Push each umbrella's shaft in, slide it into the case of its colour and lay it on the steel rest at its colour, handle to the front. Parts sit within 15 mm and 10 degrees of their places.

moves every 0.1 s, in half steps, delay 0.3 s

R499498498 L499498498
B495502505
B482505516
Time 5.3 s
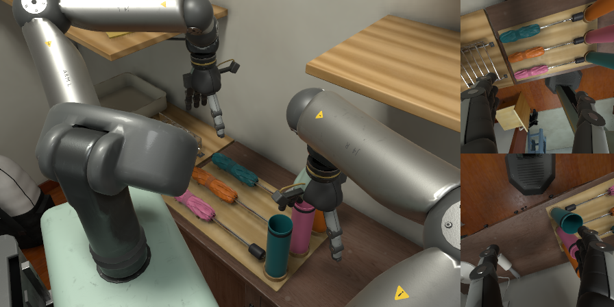C540 R536646371499600500452499588126t500425645i523574647m500574647r477574647e550561297 L480636450500600500547500412126t500576645i523426647m500426647r477426647e408558423

R495498496 B468509528
B459511536
B459511536
B469509527
B484504514
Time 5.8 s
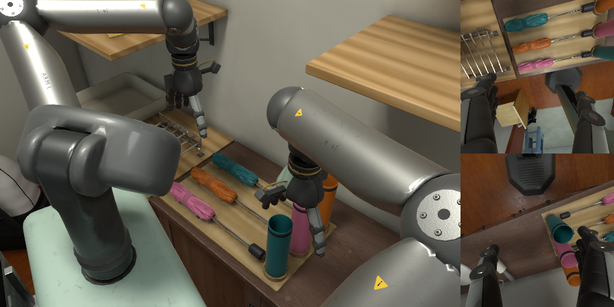C540 R520646374499600500446499584126t500425645i523574647m500574647r477574647e539561301 L458636449500600500554500416126t500576645i523426647m500426647r477426647e387558417

hold
hold
hold
L490498497
hold
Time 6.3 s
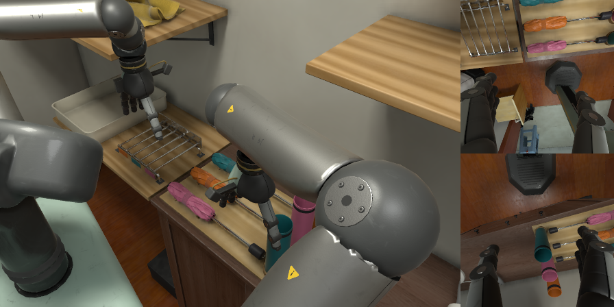C540 R509647375499600500442499581126t500425645i523574647m500574647r477574647e531561303 L443636447500600500558500418126t500576645i523426647m500426647r477426647e375558412

hold
hold
hold
hold
hold
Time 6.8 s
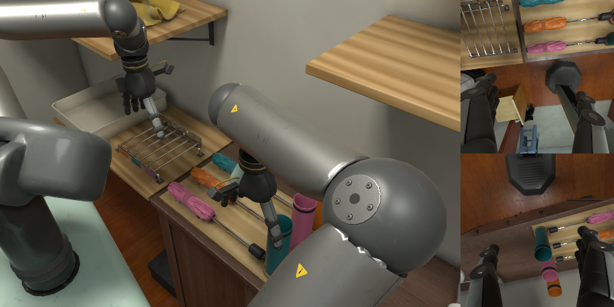C540 R506646375500600500441500581126t500425645i523574647m500574647r477574647e531561304 L441635447501600500558499418126t500576645i523426647m500426647r477426647e374558411

R495490496e499492504 L495490496e499492502
R495474496e499478502 L495474496e501478502
R499460496e499464502 L499460496e504464501
R501458496e499460502 L501456496e506458502
R501460496e501460504 L501460496e503458503
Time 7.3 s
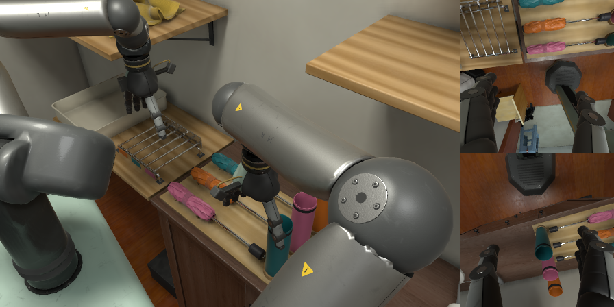C540 R507644376499600500441500581126t500425645i523574647m500574647r477574647e531559304 L442633447501600500558499418126t500576645i523426647m500426647r477426647e374556411

R501474496e501474504 L501474496e503472505
R499490498 L499490498
hold
hold
hold
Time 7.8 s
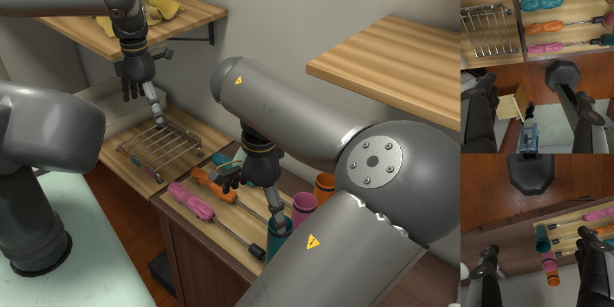C540 R507636375499600500442499581126t500425645i523574647m500574647r477574647e531551304 L442625447500600500558499418126t500576645i523426647m500426647r477426647e374547412

hold
R501508498504502509500t500502500i500498500m500498500r500498500 L501502496500484500500t500497500i500503500m500503500r500503500e504498499
R502520501507504521500t500506500i500494500m500494500r500494500 L503508497501468498500t500494500i500506500m500506500r500506500e506492493
R505534504511502536500t500509500i500491500m500491500r500491500 L507516498501460498500t500491500i500509500m500509500r500509500e502500501
R508544508513498549500t500505501i500499500m500499500r500499500 L507522498502456499500t500490500i500510500m500510500r500510500
R510550515515496566500t500515503i500494502m500494502r500494502 L509530498503450497500t500490500i500510500m500510500r500510500
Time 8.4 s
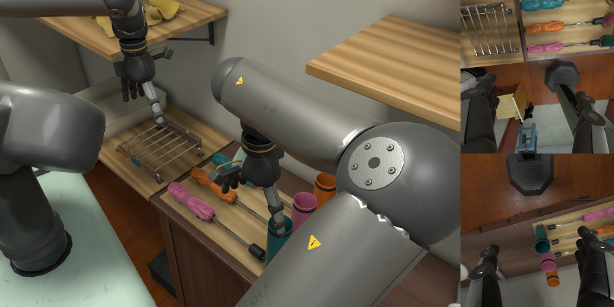C540 R507637376494600502442495582126t500426645i523572647m500572647r477572647e536554302 L442626447501600499565499424126t500574645i523428647m500428647r477428647e374547411

R509548521512498576500t500499500i500498500m500498500r500498500 L511536499504446495500t500492500i500510500m500510500r500510500
R511544526506502581500t500500498i500497499m500497499r500497499 L508542500502442492500t500494500i500511500m500511500r500511500
R514536531501506585500t500498498i500499499m500499499r500499499 L508548500502438492500t500494500i500511500m500511500r500511500
R517520536491514585500t500508501i500497501m500497501r500497501 L508550502505436491500t500493500i500511500m500511500r500511500
R520506539484520581500t500524502i500489502m500489502r500489502 L508552502505432491500t500492499i500504500m500504500r500504500
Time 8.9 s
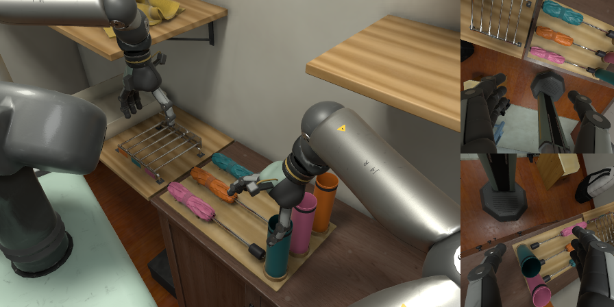C540 R509649381441580511456457579110t500436647i523564648m500564648r477564648e558585294 L445634448504600502592498461099t500560646i523444647m500444647r477444647e371553417

R522490539476526570500t500499500i500501500m500501500r500501500 L510552503505430489500t500492499i500504500m500504500r500504500
R524478540470530562500t500504500i500498500m500498500r500498500 L510554503506428485500t500491500i500504500m500504500r500504500
R527468539468536549500t500488497i500505498m500505498r500505498 L508554502505426483500t500501500i500501500m500501500r500501500
R527464537465540536500 L505552504503424480500t500493500i500506500m500506500r500506500
R530464535467542522500t500493498e500560463 L507552506503424480500t500500499i500501500m500501500r500501500
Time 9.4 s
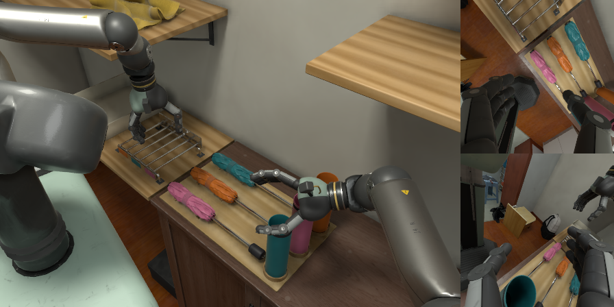C540 R514650392405523520507454589097t500445647i523559648m500559648r477559648e561619298 L448649450510599510597488523079t500551645i523455647m500455647r477455647e368564425

R532470534469544508500 L506552508502424478500t500496500i500501500m500501500r500501500
R533476530470546496500 L506550510499424475500t500497500i500502500m500502500r500502500
R530486527473544486500 L506546510495426472500t500484499i500508499m500508499r500508499
R527494522479538478500 L504544509494426471500t500499500i500500499m500500499r500500499
R526504518481536472500 L504544509492426471500t500497500i500499500m500499500r500499500
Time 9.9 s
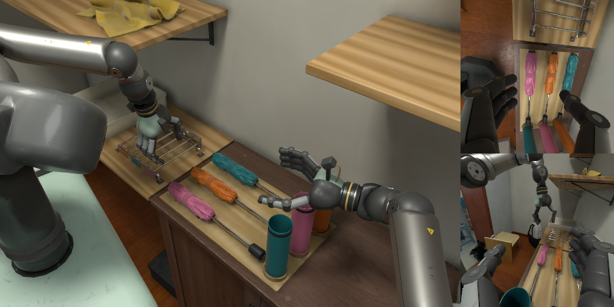C540 R522642402413511548546485587108t500436645i523563647m500563647r477563647e561633290 L450663452517597520560474576071t500547645i523458647m500458647r477458647e366575431

R521510512483530470500 L504542509487428471500t500504500i500496500m500496500r500496500e489548511
R518514509486524475500 L504538509483432470500
R513512506490518485500 L506534510481434470500i500498500m500498500r500498500
R506506500492514492500 L506532508479436471500
R503504497495508496500 L507530506476440475500
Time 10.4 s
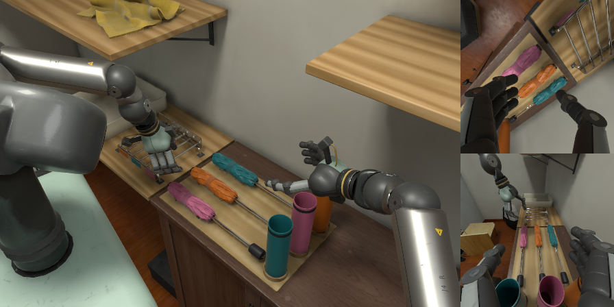C540 R531643410442540571573489567109t500436645i523563646m500563646r477563646e563629284 L452677456526593527482477596064t500542645i523459646m500459646r477459646e361589434

R501502498 L506526508475442476500
L506522508475446476500
L505520505475450478500
L503514505476454483500
L503512503475456485500
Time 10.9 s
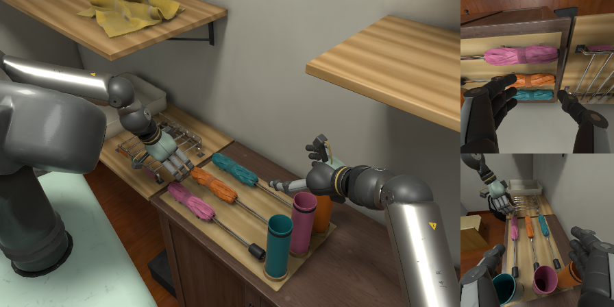C540 R533645411451547573578488561109t500436645i523563646m500563646r477563646e564628284 L454686459534591525429507570067t500543645i523458646m500458646r477458646e360592434

L504508501479460486500
L502504499484468489500
L501500498493482496500
L499498498498494499500
hold
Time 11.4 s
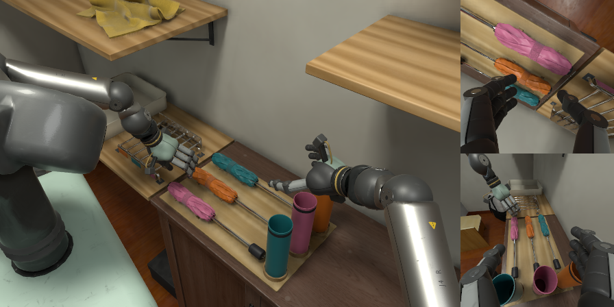C540 R533645411450547573578488561109t500436645i523563646m500563646r477563646e564628284 L455690461538590520410531532067t500543645i523458646m500458646r477458646e359594434

hold
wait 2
R499498496 L499496496
R498496493 L497496495
L497496495
hold
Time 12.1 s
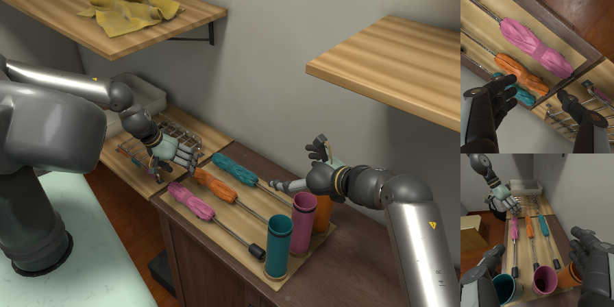C540 R533645411450547573578488561109t500436645i523563646m500563646r477563646e564628284 L455690461538590520409533526067t500543645i523458646m500458646r477458646e360594434

hold
R508500508 L504500501496494499500t500502500i500499500m500499500r500499500
R515500519 L510502503492486500500
R521500529 L515504504487478501500
R524500532 L519506505484474500500
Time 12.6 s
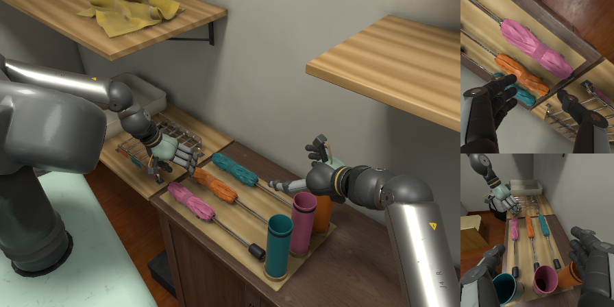C540 R533645411450547573578488561109t500436645i523563646m500563646r477563646e563628285 L455690460538590519409533524067t500543645i523458646m500458646r477458646e360594434

R520500524 L521508506482470499500
R513500514 L522508504482470499500
R507498506 L522506504482470499500
R504496501 L522506504482470499500
L523506506481470501500
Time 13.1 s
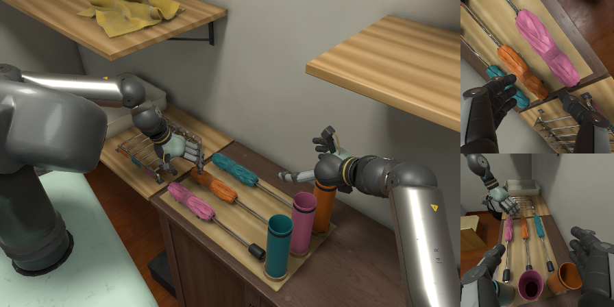C540 R539646419450547573578488561109t500436645i523563646m500563646r477563646e562625292 L460692463535593514407536495069t500545645i523458646m500458646r477458646e364609439

L523506506481468501500
L523506506482468499500
L521508506482470499500e536528512
L521508506482470499500e532518511
L521506506482470499500e532512511
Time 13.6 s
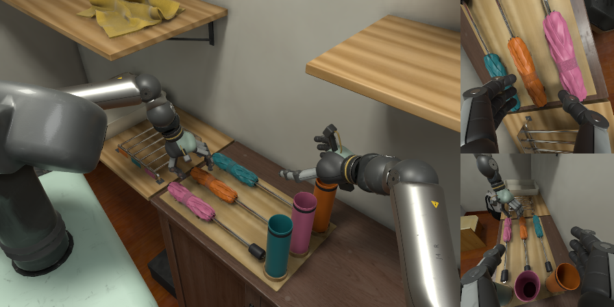C540 R539646420450547573578488561109t500436645i523563646m500563646r477563646e562625293 L467695465532595506413532461069t500545645i523458646m500458646r477458646e373625443

L520508503484470500500e530510511
L519504505485472500500e528506510
L513504504487480501500e523502508
L508500502490486499500
L504500499
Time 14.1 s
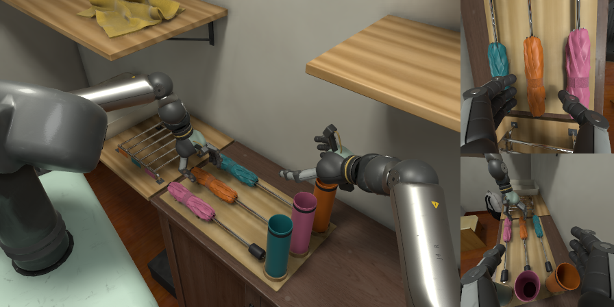C540 R539646419450547573578488561109t500436645i523563646m500563646r477563646e562625293 L472698467532595498428523434069t500545645i523458646m500458646r477458646e380628446

hold
hold
hold
L507516496500498500500t500498500i500501500m500501500r500501500
L514536494500496500500t500494500i500503500m500503500r500503500
L519550493500496500500t500498500i500501500m500501500r500501500
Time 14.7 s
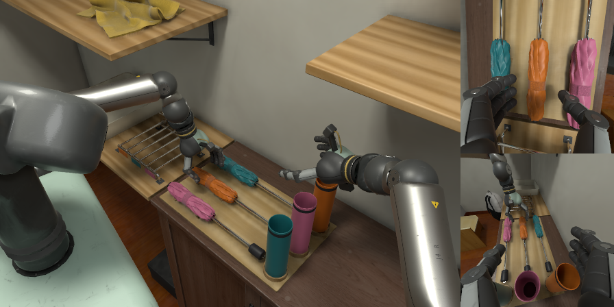C540 R539646419450547573578488561109t500436645i523563646m500563646r477563646e562625293 L474698467532595496433520429069t500545645i523458646m500458646r477458646e382628446

L521554493i500501500m500501500r500501500
L518548495502498499500
L512536495
L505518495
L501502498500500500500
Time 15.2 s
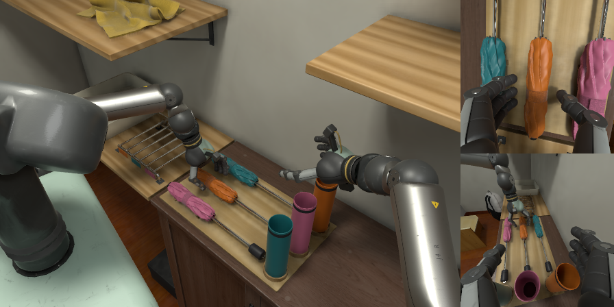C540 R539646420450547573578488561109t500436645i523563646m500563646r477563646e562625293 L478710466532595496435520427065t500542645i523459646m500459646r477459646e386634446

L501498498
hold
Lt500498500i500502500m500502500r500502500
L499498498t500495500i500505500m500505500r500505500
Lt500491500i500509500m500509500r500509500
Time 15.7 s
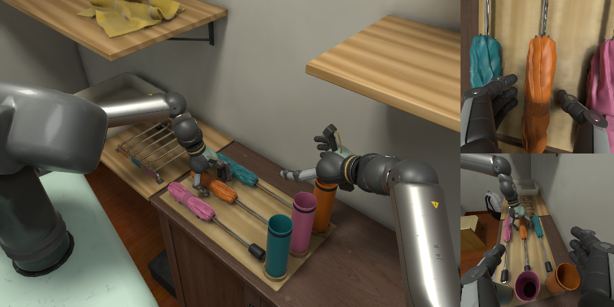C540 R539646419450547573578488561109t500436645i523563646m500563646r477563646e562625293 L480714466533594497435520427065t500542645i523459646m500459646r477459646e387636446

Lt500489500i500511500m500511500r500511500
Lt500488500i500511500m500511500r500511500
Lt500496499i500502500m500502500r500502500
Lt500486497i500506499m500506499r500506499
Lt500474491i500512497m500513497r500512497
L501496498t500467486i500517495m500518495r500518495
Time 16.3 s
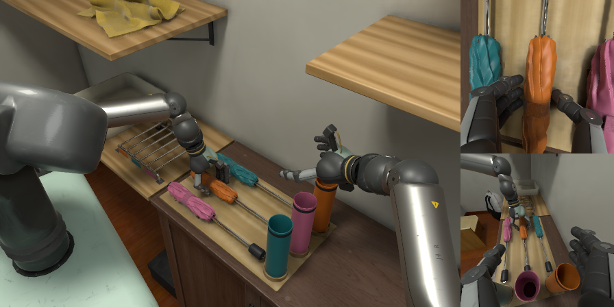C540 R539646419450547573578488561109t500436645i523563646m500563646r477563646e562625293 L480714466533594497435520427044t500532645i523470647m500470647r477470647e387636446

L501476498501500498500t500469487i500517495m500518495
L504454501499502496500t500468486i500520494m500521494r500520494
L516442511494506486500t500469487i500519495r500519495
L528438518491508474500
L533440524488510468500t500470488m500520495
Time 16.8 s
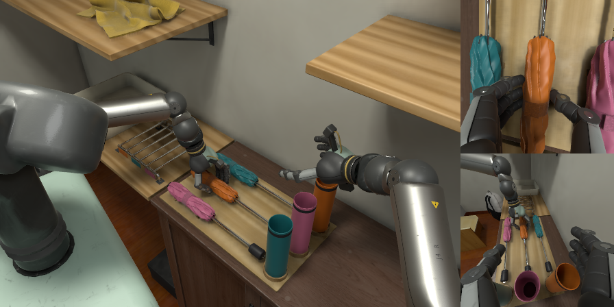C540 R539646420450547573578488561109t500436645i523563646m500563646r477563646e562625293 L480712466533594497435520427040t500528644i523471646m500470646r477471646e387635446

L533444524488510468500
L534446526488510468500
L537446525488512468500
L535448522488510468500t500471488i500518495m500519494r500518495
L531452521490508470500m500519495
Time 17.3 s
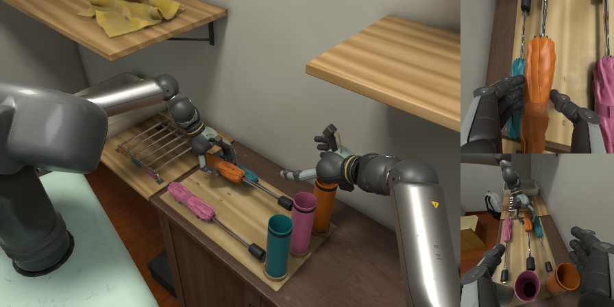C540 R539646420450547573578488561109t500436645i523563646m500563646r477563646e562625293 L488696473555582485435530430040t500528644i523472646m500471647r477471646e385632447

L522462517492506477500t500471489
L516472511494506484500i500517495
L508486502
L502494499499500498500
hold
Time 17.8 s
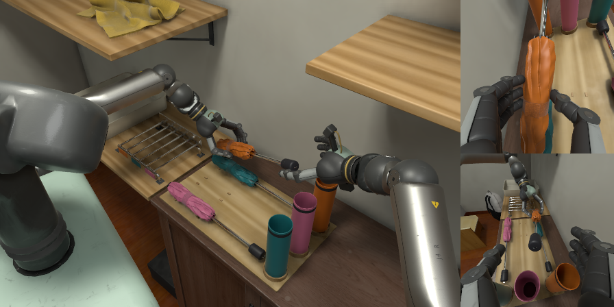C540 R539646420450547573578488561109t500436645i523563646m500563646r477563646e562625293 L497684479572564473439540432040t500528644i523472646m500471646r477471646e390634448

L497496495
hold
L500494494
R495498495498502499500 L510486480
R491496493498504499500 L522476460
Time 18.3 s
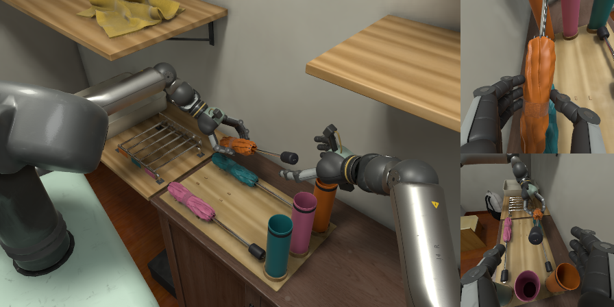C540 R539646419450547573578488561109t500436645i523563646m500563646r477563646e562625293 L498683479573562471439541432040t500529644i523472646m500471646r477472646e391634448

R491494493 L533464443
L540454432
L542452431
L540456432
L533464443e516502502
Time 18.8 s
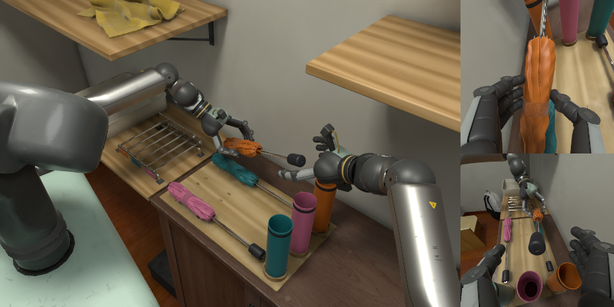C540 R538645419452548573579488560109t500436645i523563646m500563646r477563646e562625292 L504677470573562471439541432040t500529644i523472646m500471646r477472646e390634447

L525470455e517496505
L520474464e518502503
L521474462e522504504
L531466448
L535464443
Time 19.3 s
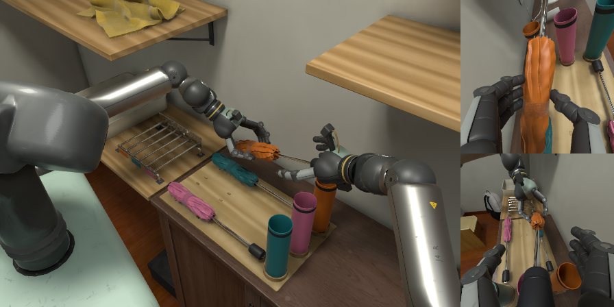C540 R538645419452548574580488560109t500436645i523563646m500563646r477563646e562625292 L513668456573562472439540432040t500529644i523472646m500471646r477472646e392634448

L539456436
L543452429
L543452429
L542456433501500498500
L535462443
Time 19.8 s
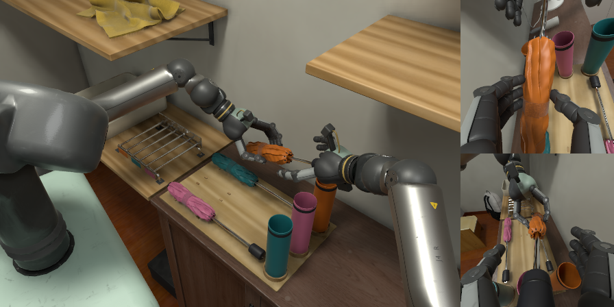C540 R538645419452548573579488560109t500436645i523563646m500563646r477563646e562625292 L522659443573562471439540432040t500529644i523472646m500471646r477472646e401636449

L528468454501502498500
L520474464
L514478471
L510482478
R492504500 Lt500470488m500517496r500516496
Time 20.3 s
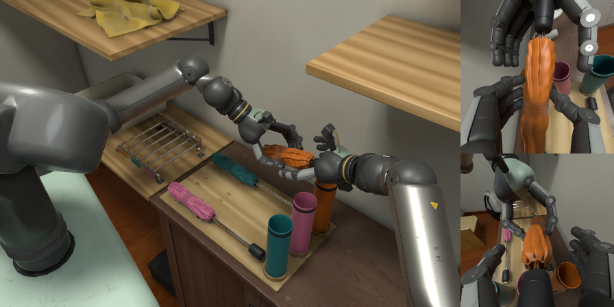C540 R538645419452548573579488560109t500436645i523563646m500563646r477563646e562625292 L530651429573562472439541432040t500529644i523472646m500471646r477472646e411636449

R499496487
R513484470e506486479
R532468451502500501500 L508488492493502496500
R551454437503500503500 L509488496485502494500
R567448446508502508500 L515486500478504490500
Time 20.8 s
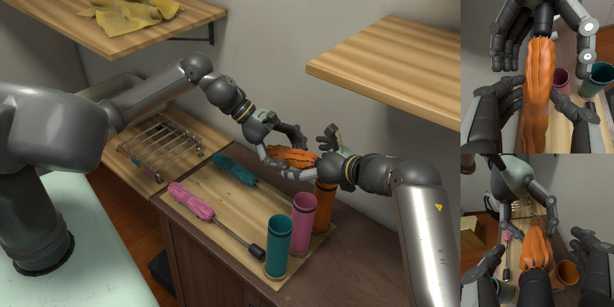C540 R540643416452548574579488560109t500436645i523563646m500563646r477563646e563623289 L532649426573562471439541432040t500529644i523472646m500471647r477472646e414635449

R580446466512504516500 L518482501473506484500
R586450489517506521500 L520480503469506483500
R581458506519506522500 L522480504468506483500
R561468511515506519500 L522480502468508483500
R540476507511504513500 L523480500468508483500
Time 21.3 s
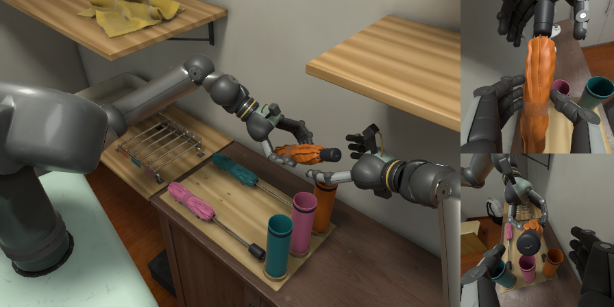C540 R557630404450538578582491557109t500436645i523563646m500563646r477563646e565621279 L537645426577548458440534427040t500529644i523472646m500471647r477471646e414640448

R520486502506502508500 L523480500468506483500
L525484501468506483500
R499498498 L525488499468506483500
L529490500467506484500
L531492500469506485500
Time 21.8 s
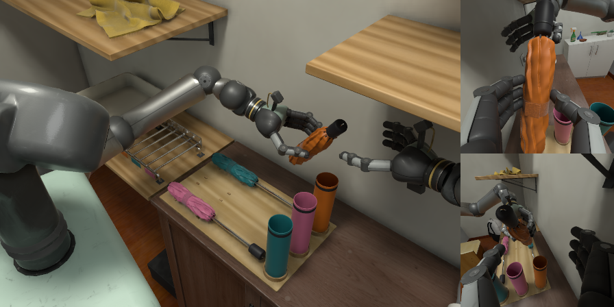C540 R570624407449523583584496554109t500436645i523563646m500563646r477563646e565621283 L543640427580522444440521423040t500528644i523472646m500471647r477471646e417647445

R499498498 L531494500469506483500
L532498498469506483500
L527498499471504486500
L519498499478504490500
L513498497486502492500
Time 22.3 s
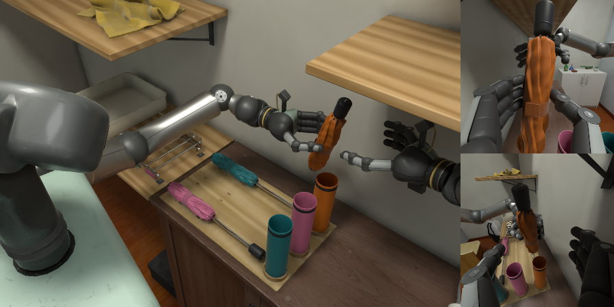C540 R570624407449523583585496553109t500436645i523563646m500563646r477563646e565621283 L551638428577492437437507422040t500528644i523472646m500471647r477471646e427656439

L507496498493500496500
hold
L499496498
hold
hold
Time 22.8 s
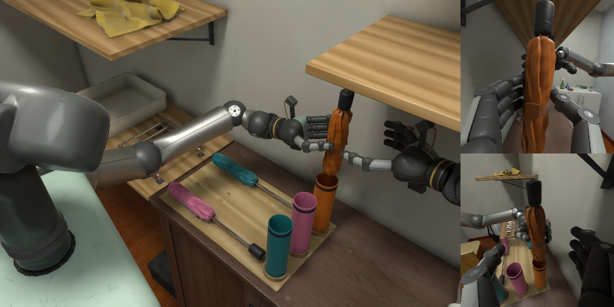C540 R570624407449523583585496553109t500436645i523563646m500563646r477563646e565621283 L557638428574473438436499424040t500528644i523472646m500471647r477471646e434660434

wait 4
R489500511t500505500i500496500m500496500r500496500 L499508498t500475491i500514497m500515496r500514497
R480500526t500508500i500493500m500493500r500493500 L501520498501502502500t500479493i500512497m500513497r500512497
R476502533t500511500i500490500m500490500r500490500 L502530501t500481495i500511498m500512498r500511498
R476502533t500509500i500489500m500489500r500489500 L500532500501500502500t500483495i500510498m500511498r500510498
R474504532t500507500i500489500m500489500r500489500e492500527 L499542498t500484496i500509498m500510498r500509498
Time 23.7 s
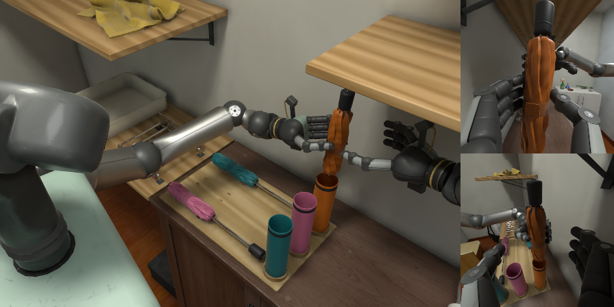C540 R570624408449523583584496553107t500437645i523562646m500562646r477562646e565621283 L557639428574473438436499424040t500529644i523472646m500471647r477471646e435660434

R475504530t500505500i500489500m500489500r500489500e494498527 L499544498t500485496i500508498m500509498
R476504533t500506500i500488500m500488500r500488500e491498531 L499544496
R476508535t500507500i500488500m500488500r500488500 L499542498t500486496r500508498
R479508529t500509500i500488500m500488500r500488500 L498540499m500508498
R481506522t500509500i500488500m500488500r500488500 L499530498i500507498
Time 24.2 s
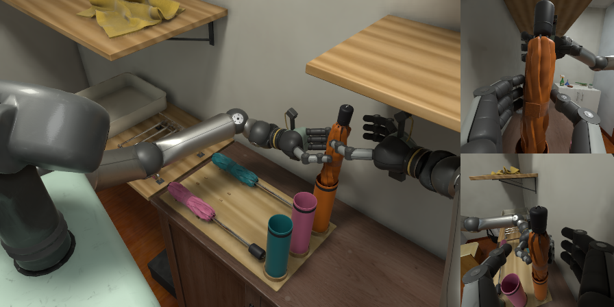C540 R563625418449523583584496553078t500448645i523545646m500545646r477545646e563622292 L557651429574476437435498424041t500529645i523471647m500471647r477471646e436660434

R489502511t500509500i500488500m500488500r500488500 L497514495
Rt500510500i500488500m500488500r500488500 L497502495t500487497i500507499r500507499
Rt500511500i500488500m500488500r500488500
Rt500512500i500489500m500489500r500489500
Rt500512500i500495500m500498500r500501500
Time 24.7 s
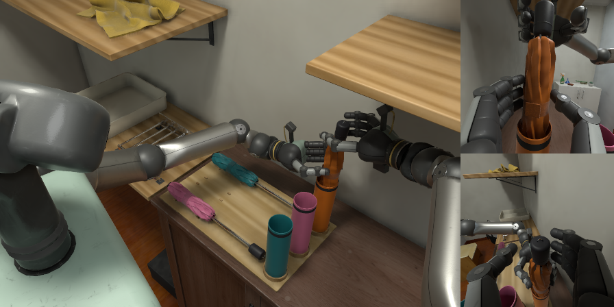C540 R559628426449523583584496553049t500460645i523527647m500527647r477527647e561623296 L557660429574475437435498424041t500529645i523471646m500471647r477471646e436660433

Rt500512500i500496500m500502500
Rt500513500
Rt500501499i500499499m500497499r500496499
Rt500502498i500497499m500494499r500493499
Rt500504497i500495498m500492498r500492498
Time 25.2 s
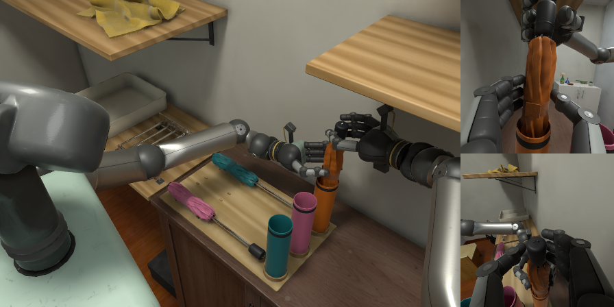C540 R559628425449523583585496553027t500476645i523516647m500521647r477522647e561623296 L557660429574476437435499424041t500530645i523472647m500471647r477471647e436660433

Lt500490498i500504499m500505499r500506499
Rt500506498 L499498498t500496500i500501500m500502500r500502500
R497500497t500507497m500494498r500494498 L499500498t500501500i500499500m500499500r500499500
R497502497t500508497i500497499m500493498r500493498 L499500498
L499500498i500499500m500499500r500499500
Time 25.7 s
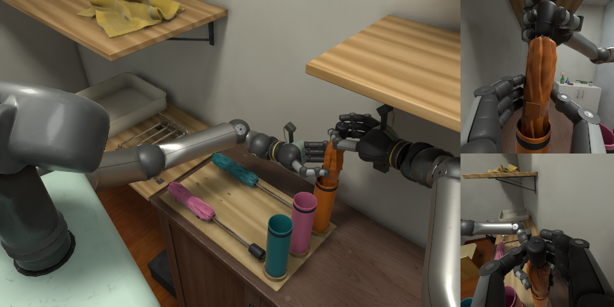C540 R559628425449523583585496553021t500478644i523513646m500518646r477519646e561623296 L557660429574476437435499424042t500530645i523472647m500471647r477471647e436660433

R497500495t500509497i500496499m500492498r500492498 L499500496500500500500t500500499i500498500m500499500r500499500
R497504495 L499500496t500502500i500496500m500497500r500497500
R499518498 L499502498t500507500i500493500m500493500r500493500
R499534498 L499502498t500511500i500490500m500490500r500491500
R499550498 L499512498505500505500t500515499i500489500m500489500r500489500
